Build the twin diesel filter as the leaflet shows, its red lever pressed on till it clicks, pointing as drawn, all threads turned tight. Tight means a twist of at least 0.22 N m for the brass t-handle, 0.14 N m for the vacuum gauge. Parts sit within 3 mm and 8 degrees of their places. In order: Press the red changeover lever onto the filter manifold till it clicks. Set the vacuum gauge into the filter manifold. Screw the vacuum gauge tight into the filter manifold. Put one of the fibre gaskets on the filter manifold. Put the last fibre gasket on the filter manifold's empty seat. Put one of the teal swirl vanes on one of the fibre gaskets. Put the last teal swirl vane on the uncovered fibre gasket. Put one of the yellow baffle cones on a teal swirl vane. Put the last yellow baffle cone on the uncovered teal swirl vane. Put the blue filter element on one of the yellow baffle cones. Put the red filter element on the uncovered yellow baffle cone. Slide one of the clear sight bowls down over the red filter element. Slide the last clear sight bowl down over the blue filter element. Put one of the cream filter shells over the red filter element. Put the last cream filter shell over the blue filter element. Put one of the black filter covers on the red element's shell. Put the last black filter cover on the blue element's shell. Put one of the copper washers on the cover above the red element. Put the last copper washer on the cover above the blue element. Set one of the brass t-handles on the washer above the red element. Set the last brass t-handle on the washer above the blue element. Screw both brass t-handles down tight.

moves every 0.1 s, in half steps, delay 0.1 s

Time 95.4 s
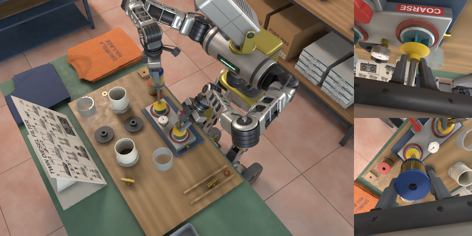C555 R474745465500600500507500400057e450707530 L496790431441577474541500409032e549720382

hold
hold
R500502500 L500490500
R498506500 L500478500
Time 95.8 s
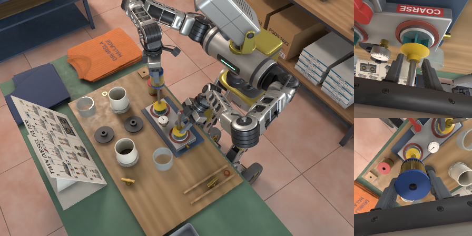C555 R474745465500600500507500400057e450707530 L495790431441577474541500409037e549719382

R498510500 L500454500
R498514500 L500424500
R500518500 L500398500e537430503
R500524500 L498382502
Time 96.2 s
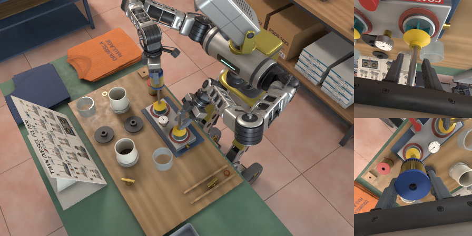C555 R474748465500600500507500400057e450709531 L496778431441577474541500409037e555709382

R500542500 L500384498502500498500
R500566500 L504400487501502496500
R500584500 L512424470503506492500
R500594500 L520450453505508489500
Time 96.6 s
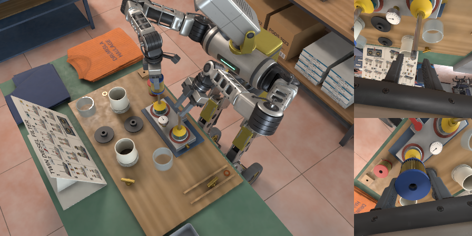C555 R474759465500600500507500400057e448714531 L496754429443578476539500408037e566700381

R500586500 L526484438504510487500
R500564500498500500500e496520503 L531520429504514483500
R498542500 L534548423505516479500
R500526500 L539562414507516477500
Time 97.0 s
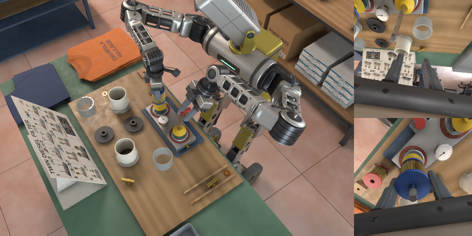C555 R474776465500600500507500400057e446720532 L502753416450585484531500405037e582708372

R500516500 L539566414505518477500
L537562418503516479500e562544483
L530548435502514482500
L520530457502510488500
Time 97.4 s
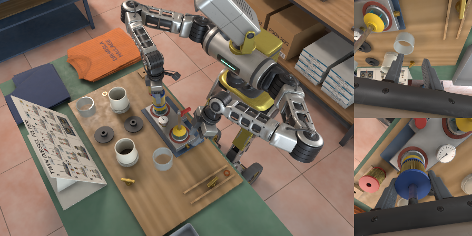C555 R474778465500600500507500400057e446721532 L511767398462592493519501402037e595718368

L511516478501504494500
L505506491
hold
hold
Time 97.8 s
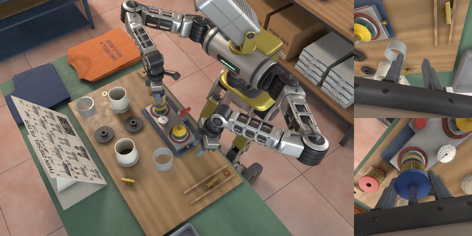C555 R474778465500600500507500400057e446721532 L513770394466594495516501401037e597720367

R500502500500500500512
hold
R500500500
hold
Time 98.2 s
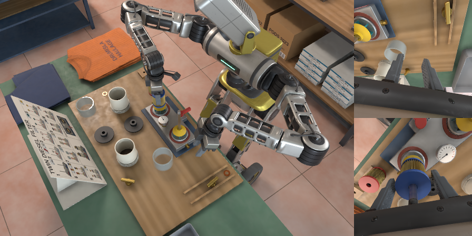C555 R474778465500600500507500400069e446721532 L513770394466594495516501401037e597720367

R500496500
R500484500
R500466500
R496444501500498500500
R490428503500496500500
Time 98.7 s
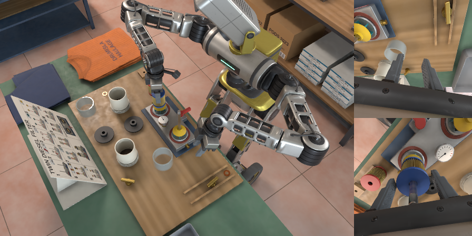C555 R474773465500600500507500400069e447718532 L513770394466594495516501401037e597720367

R469436510500494500500
R446458519500492500500
R432496532502488500500 L498500500
R431528540502484500500
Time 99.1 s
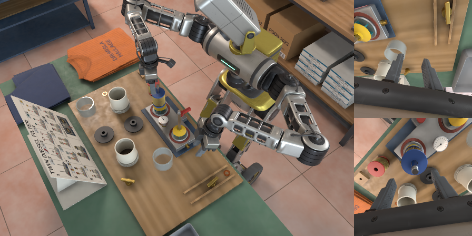C555 R465762467500600499512499401069e448718539 L513770394466594495516501401037e597720367

R441552555500482500500e513532567
R457560570500478502500e521538580
R489564584500476502500e530546589
R522566590500478502500
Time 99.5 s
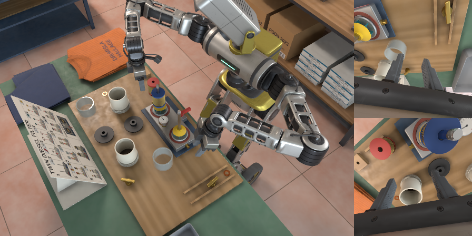C555 R454773481500600500527500404069e452727555 L513770394466594495516501401037e597719367

R546566583500482502500
R554562567500484500500
R540550543502490500500
R521536521502496500500
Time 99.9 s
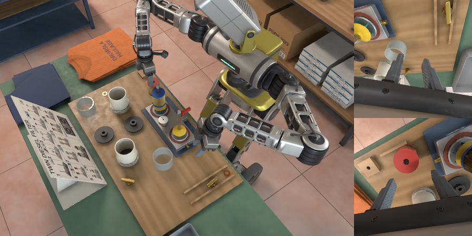C555 R463787497499600499540500408069e461734570 L513770394466594495516501401037e597719367

R509520507500498500500
hold
hold
hold
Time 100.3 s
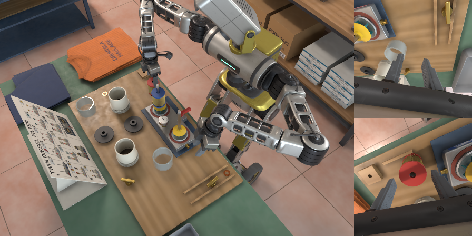C555 R465790499499600500541500409069e462735571 L513770394466594495516501401037e597719367

R500512500502500498500
R500526502
R500540502
R500544500
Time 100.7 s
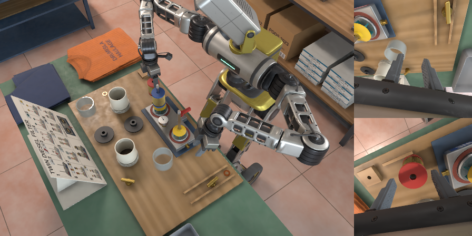C555 R465795499500600500541500409069e462735571 L513770394466594495516501401037e597719367

R500534500
R500520500500502500482
R500510500
R500504500500500500500
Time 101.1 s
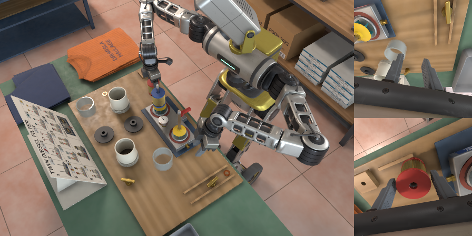C555 R465800499500600500541500409058e461736570 L513770394466594495516501401037e597719367

hold
R500504500500500500492
hold
R500502500
R500490500
R502472498
R506442487500496500500
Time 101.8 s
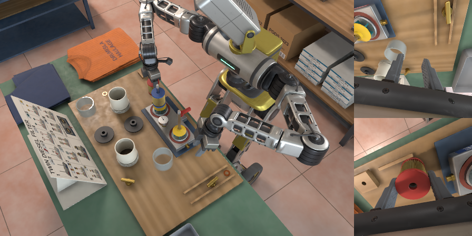C555 R465797499500600500541500409058e462736570 L513770394466594495516501401037e597719367

R511416474500492500500
R515396464500490500500
R518386457500488500500e466452446
R520380455500486500500
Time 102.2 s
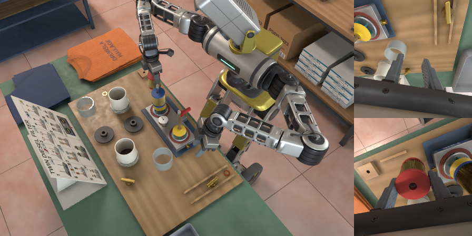C555 R469773490499600500548500412058e456729562 L513770394466594495516501401037e597720367

R520378455500486500500
R518380457500486498500
R518386457500486498500
R523406448500484500500
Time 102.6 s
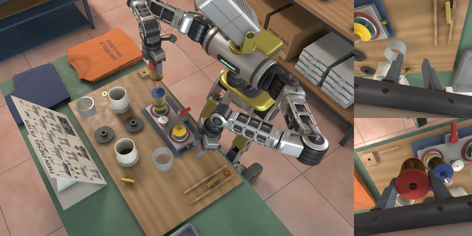C555 R472751482500600500556500417058e452716548 L513770394466594495516500401037e597720367

R531428433500480500500e495438416
R538454412500476500500e499442401
R544474397500472500500e503450389
R549484388500468498500
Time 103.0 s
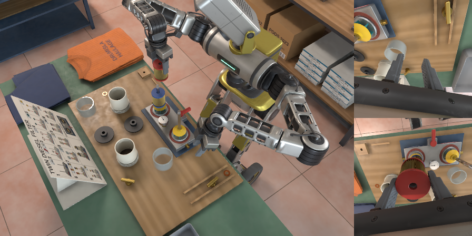C555 R482739462500600501572501431058e451704527 L513770394466594495516500401037e597720367

R549484388498468498500
R548486393498468500500
R545490399498470500500
R537514416498476500500
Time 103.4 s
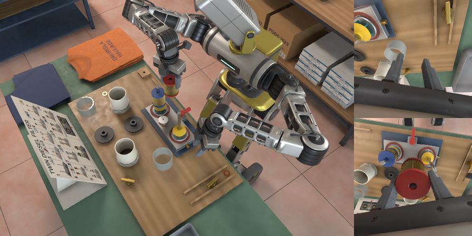C555 R491736442500600501585500447058e457699502 L513770394466594495516500401037e597720367

R527538434498482500500e518510439
R516544457498488500500e509512462
R509534477498492500500
R505518489
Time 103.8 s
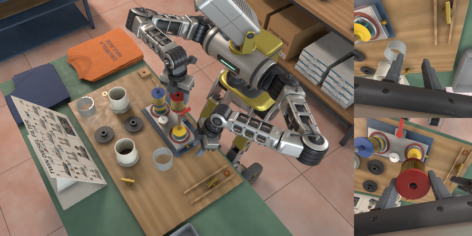C555 R496744432500600500590500456058e459701493 L513770394466594495516501401037e597720367

hold
hold
hold
R498504500
R498508500502500498500
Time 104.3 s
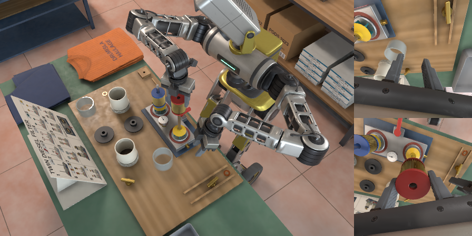C555 R496746431500600500590500456058e459702492 L513770394466594495516501401037e597720367

R500512502
R500514502500500500500
R500522500
R500532500
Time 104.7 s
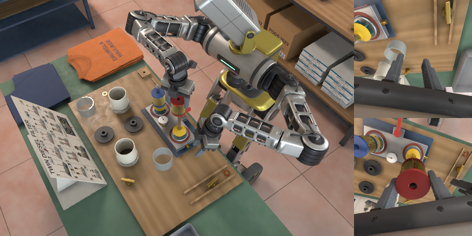C555 R496750431500600500590500456058e458704492 L513770394466594495516501401037e597720367

R500554500
R500576500
R500590500e487534496
R500592500
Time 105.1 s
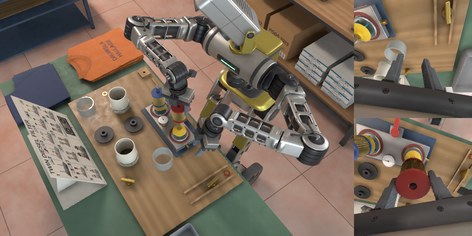C555 R496767431500600500590500456058e456710491 L513770394466594495516501401037e597720367

R500574500
R500554500
R500534500
R500520502
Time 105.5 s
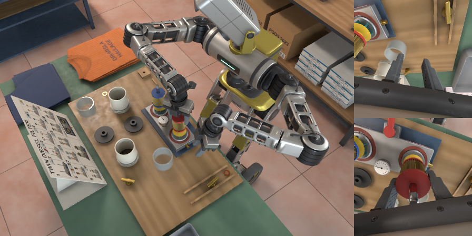C555 R496777431500600500590500456058e454716490 L513770394466594495516501401037e597720367

R500508500
hold
hold
R500504500500500500511
hold
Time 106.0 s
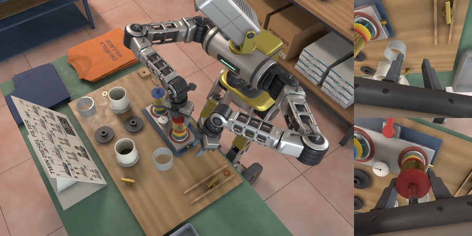C555 R496778431500600500590500456060e454717490 L513770394466594495516501401037e597720367

hold
hold
R500490500 L494500501500502502500
R500476500 L484500504499504504500
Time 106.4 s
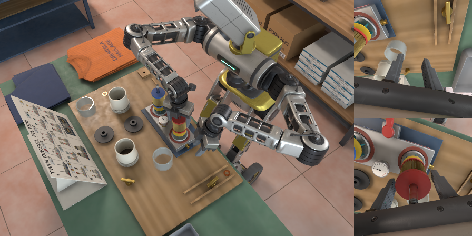C555 R496778431500600500590500456069e454717490 L513770394466594495516501401037e597720367

R500450500 L467500511498508512500
R498422500 L448500515497512521500
R485404506496500503500e507454523 L436514517497514525533
R463402513492500503500e500454544 L432538519498516527500
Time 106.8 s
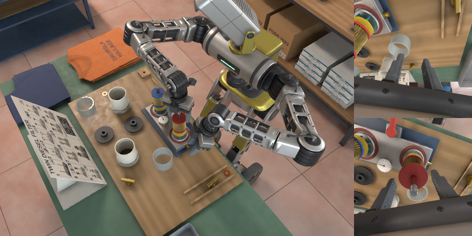C555 R496765432500600500590500456069e455710493 L504770396456590496509500400037e592722367

R438416523489500506500 L428560522500516528540
R421438529487500506500 L422570523500516530526
R410470535485500508500 L426570520500516530500
R402504538483500510500 L436566517502516526500
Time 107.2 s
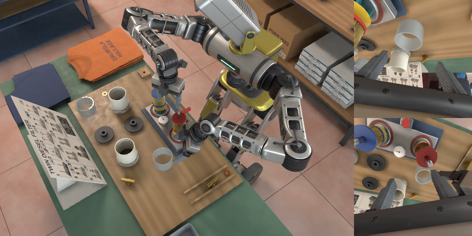C555 R481749437496599490590499456069e451707508 L488783401438579502497500400095e584733366

R396530538481500511505 L453556512501512520500
R391546541479500511500e480550604 L473542508502506512500
R389550542477500511510e490552606 L488524504501502506500
R389548543477500511500e500554601 L496510501
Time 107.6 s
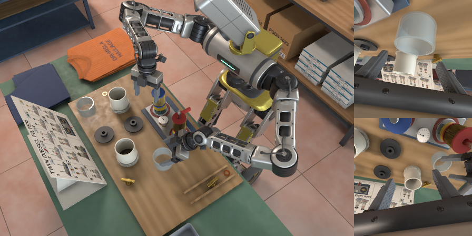C555 R459756445489596476590500456080e447717530 L479793403429570507490500401095e581740367

R387548544479500511508e509550592
R387548542479500511500
R387548542479502511507
R387548544478502513500
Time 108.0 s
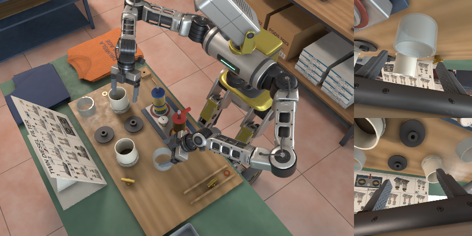C555 R434766454482590461590499457095e449728549 L479794403429570507490500401095e581741367

R387548544478500513500
R387546544477500511500
R387544542479500511500 L500500500
R387544542479502511500
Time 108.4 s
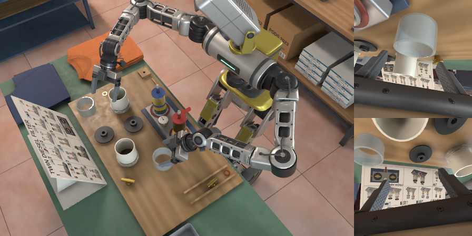C555 R409777463475581447590500457095e454735559 L479794403429570507490500401095e581741367

R398550536481502511500
R421562529483500508500
R448560517489500506500e495514491
R471548508492502503500e495506491
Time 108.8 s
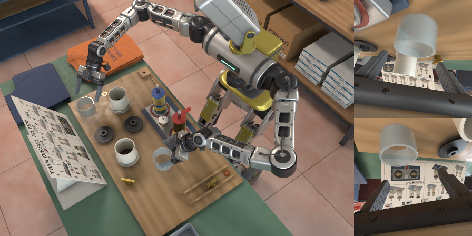C555 R389790471469571437590500457095e453739558 L479794403429570507490500401095e581741367

R486528502
hold
hold
hold
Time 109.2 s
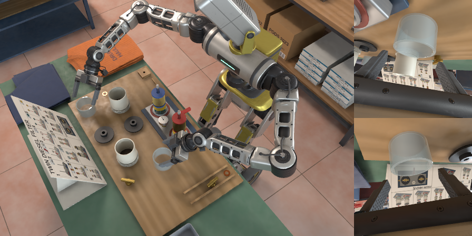C555 R387794471469570435590500456095e453739557 L479794403429570507490500401095e581741367

hold
R502512498 L500510500
R502522498500498500500 L500522502500500502500
R502532498 L500532502
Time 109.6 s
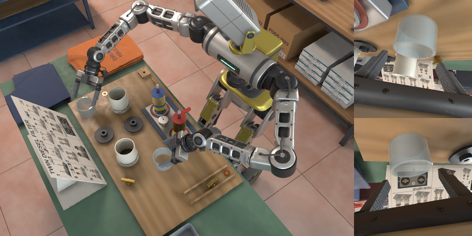C555 R387797471469570435590500457095e453740557 L479797403428569507490500401095e581742367

R502534500 L500534500
R500528500 L500526500
R500516500500500502482 L500516500500500500482
R500506500 L500508500
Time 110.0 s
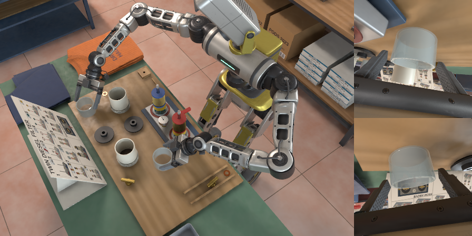C555 R387802471469569435590500457094e452742556 L479802403428569507490500401095e581746367

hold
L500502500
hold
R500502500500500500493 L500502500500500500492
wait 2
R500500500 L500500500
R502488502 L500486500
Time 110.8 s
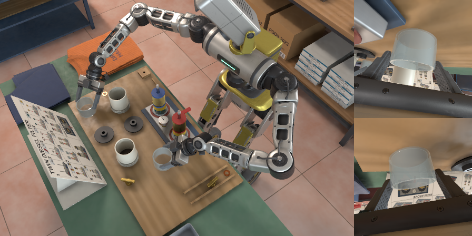C555 R387802471469569435590500457083e452742556 L479802403428569507490500401083e580746367

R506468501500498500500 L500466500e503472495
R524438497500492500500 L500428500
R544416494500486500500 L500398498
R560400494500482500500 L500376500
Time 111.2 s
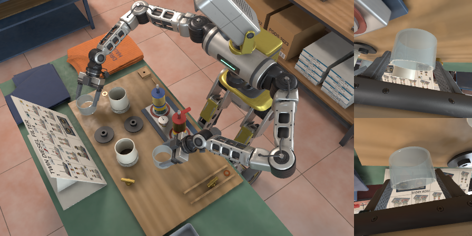C555 R391793471471570434592500460084e455739560 L479791403428569507490500401083e581737366

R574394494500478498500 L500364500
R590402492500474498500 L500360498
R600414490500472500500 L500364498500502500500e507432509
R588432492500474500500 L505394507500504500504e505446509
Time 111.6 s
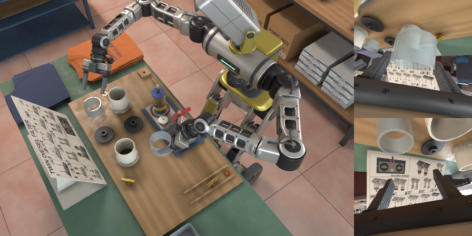C555 R408772469482570430597500476076e459735568 L479762403428569507490500401083e583722367

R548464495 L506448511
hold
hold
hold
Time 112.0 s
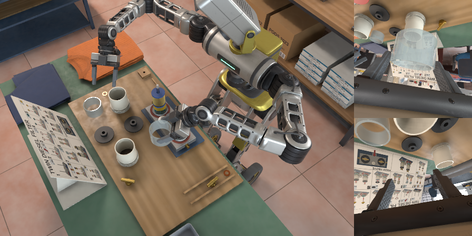C555 R416765469488570429599500484076e460735569 L480752404429569508488500401083e584719368

R498500500 L502498502
R486498502 L505490505
R470498504500498500515 L508478513500502500500
R444496506500496500500 L518460530500506500500
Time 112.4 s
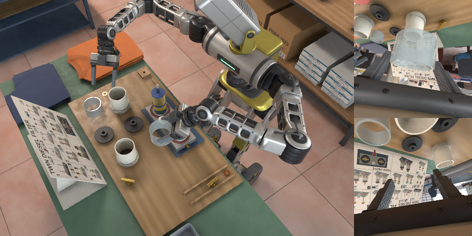C555 R414765469489570429599500485076e460735568 L480751405428569509488500401083e584718368

R424498506500494500514 L529448547500508500500
R422516509500494500500 L539456561500510500500
R434542507500496500500 L544478573500512500500
R458568504500498500500 L545506575500512500500e505488503
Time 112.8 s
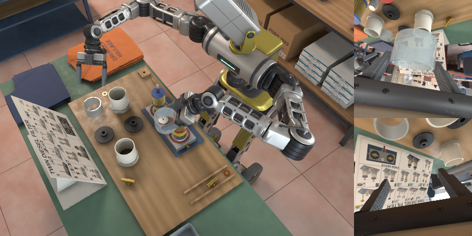C555 R398768470493570429599500489095e454735559 L488742418429569514481500402083e586713369

R482586502 L544532569502512500500e502496502
R496596503 L534556556502510500500
R500594500 L524568539500508500500
R500572500 L513560522
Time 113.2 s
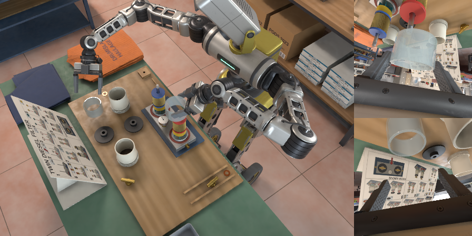C555 R396788471493570429599500490095e453740557 L496752430430569519474500404083e585715369

R500544500 L505540509
R502520502 L502518502
L502506500
R500500500
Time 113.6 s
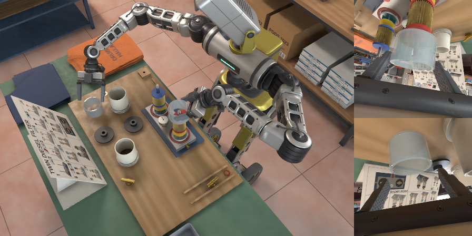C555 R396794471493570428599500490095e453742557 L496757431430569519473500404083e584718368

L500500500
R500500500
R500510500 L500504500502502500500
R500520500 L500512498
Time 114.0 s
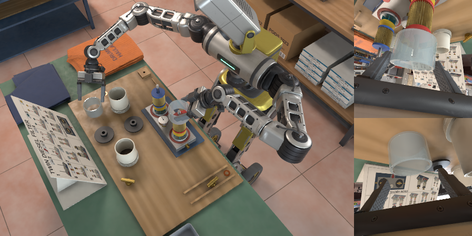C555 R396795471493570429599500489095e453742557 L496758432431569520472500404083e584718368

R500530500500498500500 L498522498
R500534500 L500534500
R500528500 L500560502
R500516500500500500483 L500586500
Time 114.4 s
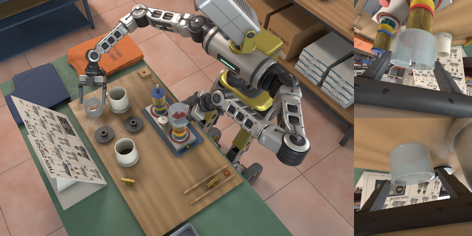C555 R396801471493570429600500490095e452744555 L496766431431569520472501404083e583723367

L500602500e487562496
L502600502
R500500500 L502582502
L500558500
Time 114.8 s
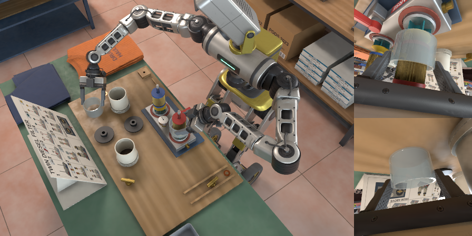C555 R396802471493570428600500490082e452744555 L496787432431569521472501404083e581737367

R500500500500500500494 L500538500
R500498500 L500522500
R500486500 L500510500
R502468500e501482506
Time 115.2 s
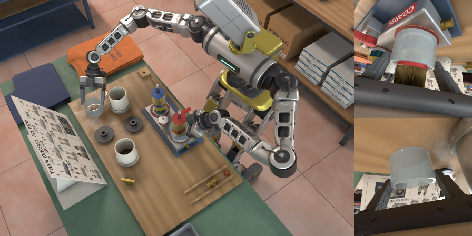C555 R396800471493570429600500490082e452744556 L496792431430569520472500404083e581741367

R502436500
R506410499500498500500
R522398499500494500500
R540398497500492500500
